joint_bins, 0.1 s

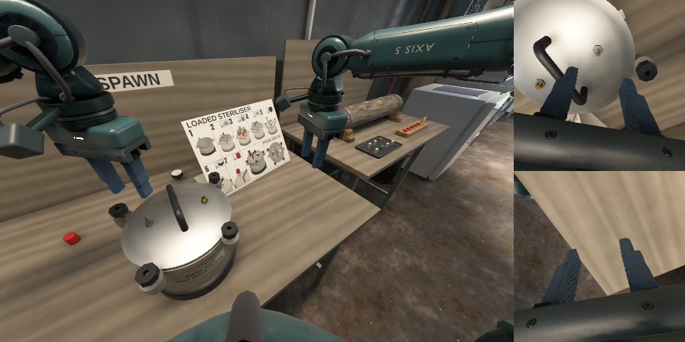R joints 131 31 -121 92 -55 83 126, 470 -158 245, -1 0 -100, 97 23 -1, 44. L joints 135 53 -108 119 -58 94 49, 349 207 270, 0 0 -100, 24 97 0, 47. Torso joints 294. Base. Camera 116 -4 476, 80 -4 -61, -5 -100 0

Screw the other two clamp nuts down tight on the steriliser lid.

127 128 130 129 127 129 119 102 129 129 126 128 127 128 138 109 128 128 128 128
